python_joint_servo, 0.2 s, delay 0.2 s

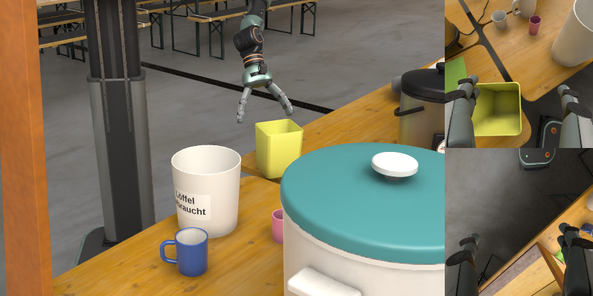R joints 57 0 58 0 -115 -90, 656 -237 431, 0 0 -100, 0 100 0, 126, tips 0 -75 146, 12 74 147, -12 74 147. L joints -38 60 108 18 -37 138, 394 492 209, 55 16 -82, 18 -98 -7, 126, tips 0 75 145, 12 -74 147, -12 -74 147. Torso joints 929. Camera 1894 291 771, -91 5 -40, 6 100 -1
right.servo_j([0.996, 0.000, 1.013, 0.001, -2.009, -1.570])
right.gripper.move(0.126)
right.move_thumb(0.000, -0.075, 0.146)
right.move_index(0.012, 0.074, 0.147)
right.move_middle(-0.012, 0.074, 0.147)
left.servo_j([-0.655, 1.040, 1.887, 0.315, -0.643, 2.415])
left.gripper.move(0.126)
left.move_thumb(0.000, 0.075, 0.145)
left.move_index(0.012, -0.074, 0.147)
left.move_middle(-0.012, -0.074, 0.147)
torso.move(0.929)

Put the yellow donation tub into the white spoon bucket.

left.servo_j([-0.810, 1.175, 1.809, 0.200, -0.459, 2.656])
